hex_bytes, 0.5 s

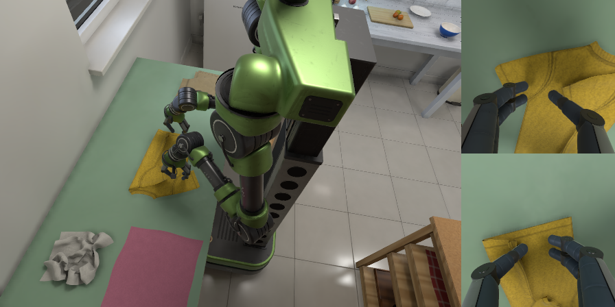R -153 996 807, 5 100 -2, 95 -6 -32, 32, tips 0 -25 146, 12 24 147, -12 24 147. L -127 995 575, 6 100 0, -100 6 -1, 32, tips 0 25 146, 12 -24 147, -12 -24 147. Base. Camera 1190, 8 82 57, 100 -9 0

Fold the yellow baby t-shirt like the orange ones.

8238C472386F800801BF180080080080080080080080080081776D7157827F977CBF8800800800800800800800800800800800800
